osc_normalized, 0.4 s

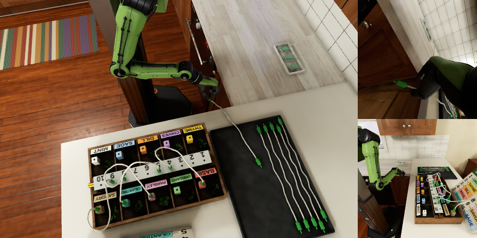R 366 -224 912, 26 -40 -88, 89 46 6, 16, tips 15 25 124, 15 69 125, 7 43 73, -10 40 66. Base. Camera 299 -850 1934, -7 42 -90, 99 12 -2

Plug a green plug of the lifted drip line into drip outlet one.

[0.092, -0.005, -0.133, 0.066, 0.275, -0.145, 0.68, 0.000, 0.000, 0.000, 0.000, 0.000, 0.000, 0.000, 0.000, 0.000, 0.000, 0.000, 0.000, 0.000, 0.000, 0.000]
